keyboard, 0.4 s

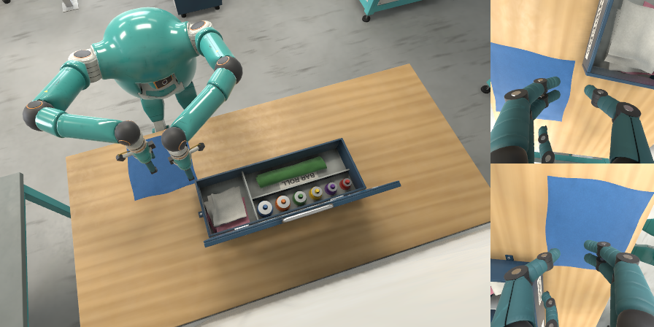R -361 1043 445, 1 100 1, -45 -1 89, 36, tips 0 -27 146, 12 26 147, -12 26 147. L -229 1039 417, -2 100 0, 44 1 -90, 36, tips 0 27 145, 12 -26 146, -12 -26 147. Base. Camera 1180, -2 92 39, 100 2 0

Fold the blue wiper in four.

R> a25 f6 w50 q11 j2 L> a15 f4 w2 i1 q11 l1
